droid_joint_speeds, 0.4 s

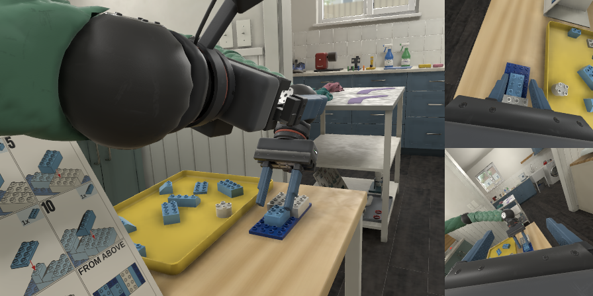R joints 83 68 -98 99 4 35 -87, 826 -321 276, 40 91 -12, 85 -41 -33, 110. L joints 73 23 -93 79 -65 57 -70, 816 -98 45, -23 -61 -75, -93 36 0, 44. Torso joints 722. Base. Camera 851 -747 314, -18 95 -24, 98 17 -7

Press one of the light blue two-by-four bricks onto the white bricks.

[0.00, 0.00, 0.00, 0.00, 0.00, 0.00, 0.00, 0.00, 0.20, 0.30, -0.31, 0.80, -0.50, -0.68, 1.19, 0.60, -0.001, 0.000, 0.000, 0.000]
